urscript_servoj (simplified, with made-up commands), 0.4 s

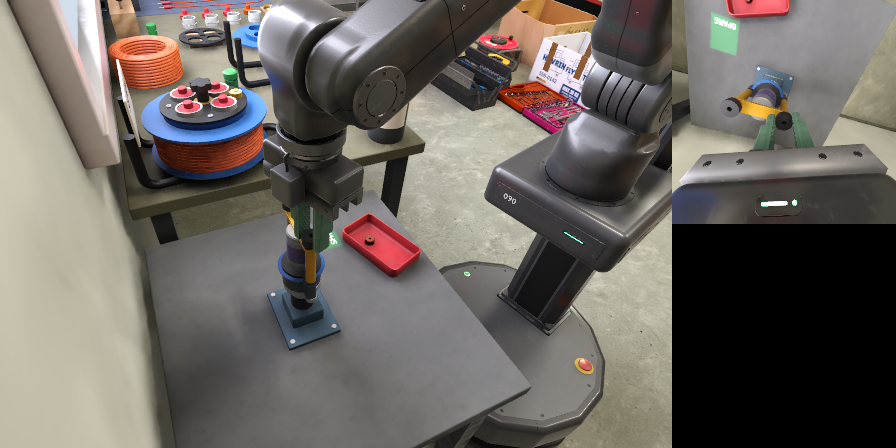R joints 5 44 75 0 61 168, 607 -112 907, 0 0 -100, -13 99 0, 23. Torso joints 429. Base. Camera 818 179 1265, -47 -55 -69, -78 62 4
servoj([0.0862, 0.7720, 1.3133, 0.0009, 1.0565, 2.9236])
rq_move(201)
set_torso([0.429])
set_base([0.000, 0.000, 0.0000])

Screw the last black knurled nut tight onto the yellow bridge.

servoj([0.0856, 0.7696, 1.3202, 0.0022, 1.0453, 2.7364])
rq_move(171)
